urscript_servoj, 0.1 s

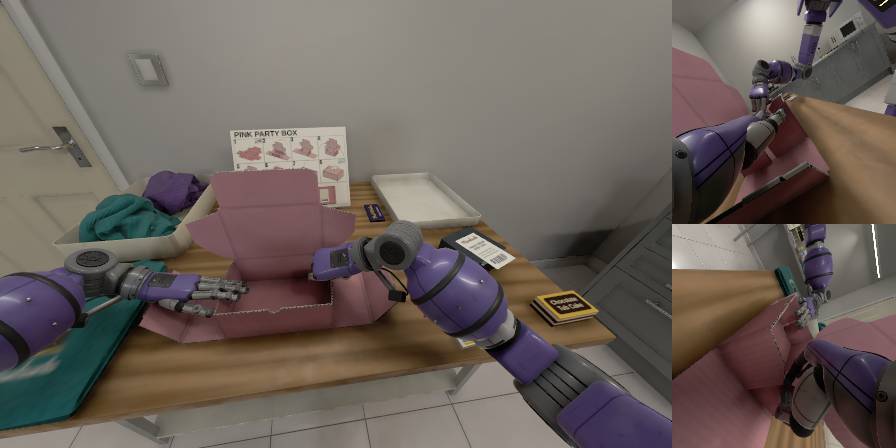R joints 65 29 -36 107 57 -65 -54, 549 -38 48, 51 6 -86, 2 100 8, 0, tips 17 37 105, 20 51 107, 7 45 62, -10 43 56. L joints 83 52 -62 65 132 -79 -95, 509 232 8, -4 -39 -92, 1 92 -39, 30, tips 56 -104 74, 27 -145 92, 4 -153 102, -14 -145 97. Torso joints 369. Base. Camera 190 -12 464, 80 -11 -59, -13 -99 0
servoj([1.1355, 0.5080, -0.6344, 1.8648, 1.0005, -1.1350, -0.9421]) # right
rq_move(255) # right
set_thumb([0.017, 0.037, 0.105]) # right
set_index([0.020, 0.051, 0.107]) # right
set_middle([0.007, 0.045, 0.062]) # right
set_ring([-0.010, 0.043, 0.056]) # right
servoj([1.4535, 0.9066, -1.0785, 1.1336, 2.3119, -1.3719, -1.6514]) # left
rq_move(175) # left
set_thumb([0.056, -0.104, 0.074]) # left
set_index([0.027, -0.145, 0.092]) # left
set_middle([0.004, -0.153, 0.102]) # left
set_ring([-0.014, -0.145, 0.097]) # left
set_torso([0.369])
set_base([0.000, 0.000, 0.0000])

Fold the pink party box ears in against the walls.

servoj([1.1331, 0.5039, -0.6391, 1.8511, 1.0046, -1.1319, -0.9509]) # right
set_thumb([0.020, 0.052, 0.098]) # right
set_index([0.023, 0.036, 0.095]) # right
set_middle([0.007, 0.045, 0.063]) # right
set_ring([-0.010, 0.042, 0.057]) # right
servoj([1.4581, 0.8714, -1.0927, 1.1035, 2.2817, -1.3617, -1.6380]) # left
set_index([0.028, -0.144, 0.094]) # left
set_middle([0.004, -0.153, 0.103]) # left
set_ring([-0.018, -0.145, 0.097]) # left
set_base([0.000, 0.000, -0.0003])
